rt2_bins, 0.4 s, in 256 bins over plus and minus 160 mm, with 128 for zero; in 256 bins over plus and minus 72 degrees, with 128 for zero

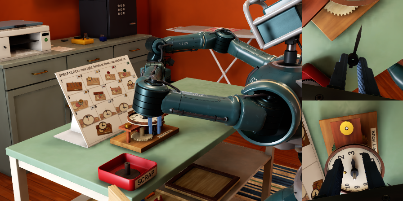R 521 -56 148, 0 0 -100, -100 8 0, 33. L 437 116 93, 0 0 -100, -88 -47 0, 18. Base. Camera -140 1253 604, 44 -85 -30, -89 -46 0

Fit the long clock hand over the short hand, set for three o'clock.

0 112 61 117 128 128 158 186 153 98 169 128 129 157 254 128 128 128
